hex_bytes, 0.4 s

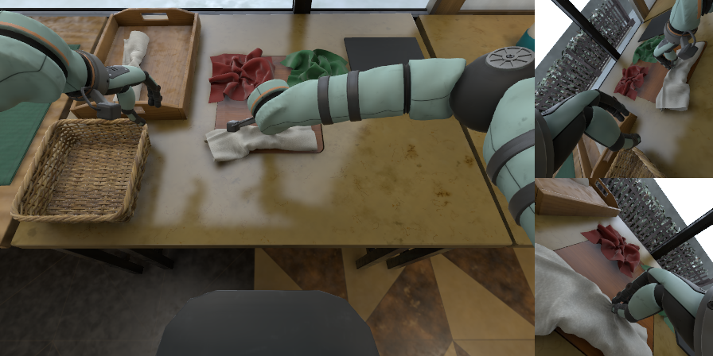R 0 503 414, 1 100 7, 0 -7 100, 0, tips 13 29 104, 19 37 104, 3 36 104. L -219 370 332, 0 100 0, -33 0 -94, 34, tips 13 -16 104, 18 -63 105, 3 -62 105. Base. Head 0 52. Camera 543, 0 89 46, 100 0 0

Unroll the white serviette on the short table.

7FF76570B76580E7FFFFF800800800800800800800800800800800800800800800957800800800800800800800800800800800800800800
